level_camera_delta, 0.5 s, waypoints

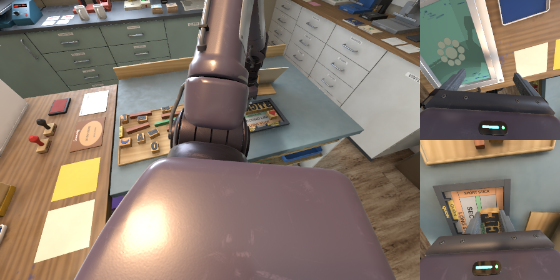R 150 508 573, 0 100 0, -28 0 96, 41. L -458 387 -106, 0 100 0, 9 0 100, 110. Base. Head -85 53. Camera 1424, 0 80 60, 100 0 0

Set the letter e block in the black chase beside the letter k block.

R500512500500500500494 L500500500500500500500 B500500500 E501500
